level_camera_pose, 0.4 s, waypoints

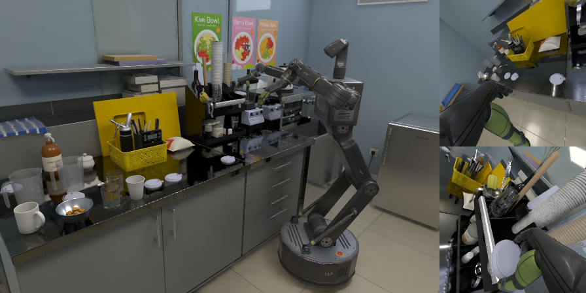R 165 370 2268, -17 98 9, -99 -16 -3, 57, tips 15 -2 124, 16 95 126, 6 44 66, -10 42 59, -22 41 53. L 271 318 1529, 0 100 0, 100 0 -1, 96, tips 15 12 123, 21 -106 124, 4 -106 125, -13 -107 122, -28 -104 102. Base. Camera 707, 1 33 94, 100 -2 0
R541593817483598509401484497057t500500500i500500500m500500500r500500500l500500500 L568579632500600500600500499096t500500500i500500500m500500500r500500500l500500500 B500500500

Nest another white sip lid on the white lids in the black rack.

R532592826492599511400493498041t501506501i499494501
